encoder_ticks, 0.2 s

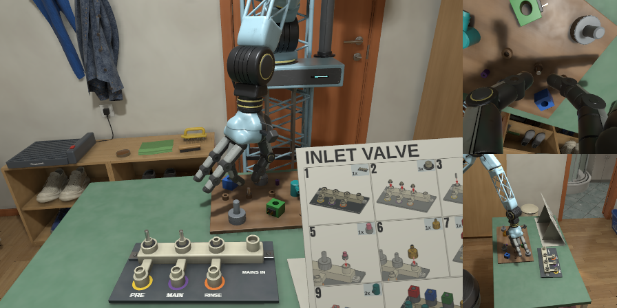R joints -10 40 -23 117 28 26 25, 641 -102 74, 4 -5 -100, 53 -84 7, 20, tips 0 -22 176, 30 125 157, 0 21 178, -30 125 157. Torso joints 555. Base. Camera 1335 -63 458, -90 -10 -42, -9 99 -6
1931,2501,1783,3376,2367,2343,2329,20,0,-22,176,30,125,157,0,21,178,-30,125,157,555,0,0,2048

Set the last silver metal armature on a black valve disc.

1947,2521,1803,3374,2378,2320,2318,19,0,-22,176,30,124,158,0,20,178,-30,124,157,555,0,0,2048
